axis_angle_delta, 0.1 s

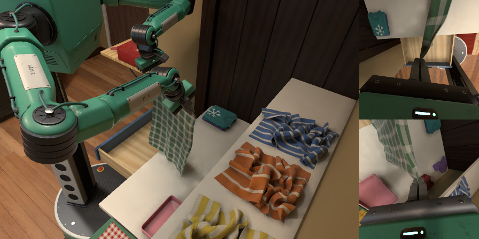R 572 -140 1207, 37 39 -84, 58 61 54, 2. L 399 32 1211, 14 16 -98, -67 -71 -21, 2. Base. Camera 649 -884 1812, -12 75 -66, 98 18 3

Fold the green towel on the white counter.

right position: 1.6 1.2 1.0; rotation: -0.14 0.09 0.99 8.1; gripper: 0.0
left position: -0.6 -1.2 0.8; rotation: -0.31 0.24 0.92 8.2; gripper: 0.0
base: 0.0 0.0 0.0
